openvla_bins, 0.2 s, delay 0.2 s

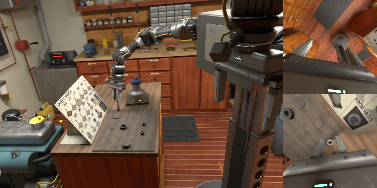R -169 34 1465, -8 97 23, -81 -20 55, 37. L 197 28 420, 8 89 44, -39 -38 84, 110. Base. Camera 771, -9 -89 -44

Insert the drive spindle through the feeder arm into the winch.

128 128 128 128 128 128 28 128 128 128 128 128 128 255 128 128 128
